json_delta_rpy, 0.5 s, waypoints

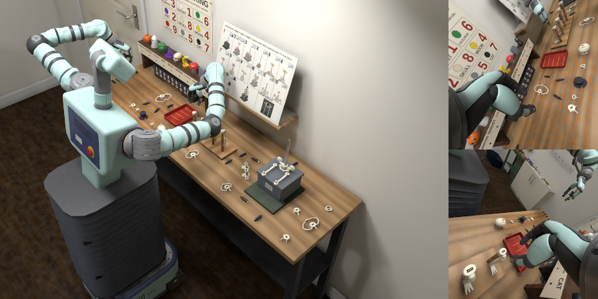R 509 26 173, -8 -4 -100, -44 90 0, 16, tips 12 19 105, 13 59 105, 5 37 62. L 404 425 250, 0 -1 -100, -82 57 0, 14, tips 13 -21 105, 13 -58 106, 6 -37 62. Base. Camera -503 -1279 1409, 50 54 -68, 74 -67 1

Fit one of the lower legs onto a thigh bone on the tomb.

{"right": {"position": {"x": -13.5, "y": -7.2, "z": -47.3}, "rotation": {"roll": 0.4, "pitch": 0.0, "yaw": -0.5}, "grip": 0.21, "thumb": {"thumb_x": 0.0, "thumb_y": 0.1, "thumb_z": 0.0}, "index": {"index_x": -0.1, "index_y": -0.2, "index_z": 0.0}, "middle": {"middle_x": 0.0, "middle_y": 0.2, "middle_z": -0.5}}, "left": {"thumb": {"thumb_x": 0.2, "thumb_y": -0.3, "thumb_z": 0.0}, "index": {"index_x": 0.0, "index_y": 0.1, "index_z": 0.0}, "middle": {"middle_x": 0.0, "middle_y": 0.0, "middle_z": 0.2}}}
